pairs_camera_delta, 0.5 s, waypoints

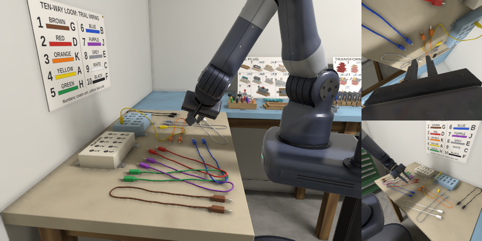R 45 -8 773, -18 40 90, -95 -29 -6, 24. Base. Camera 349, -1 -95 -32

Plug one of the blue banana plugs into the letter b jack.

position x=+15 y=+57 z=+12 rotation rx=+7.3 ry=-3.0 rz=-19.4 | base forward=+0 left=+0 turn_left=+0.0
